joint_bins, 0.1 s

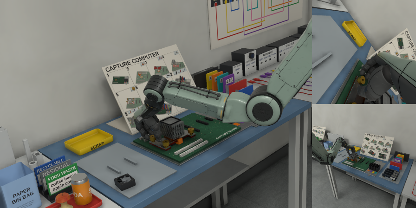R joints -27 28 75 -30 -77 22, 707 206 850, 0 -30 -95, 100 -1 0, 32, tips 19 30 148, 32 83 150, 8 80 150, -13 49 74. Torso joints 658. Base. Camera -390 1007 1493, 74 -56 -36, -63 -76 -11

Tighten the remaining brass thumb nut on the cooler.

131 125 134 137 133 112 68 128 128 128 128 128 128 128 128 128 128 128 129 128 128 128 128
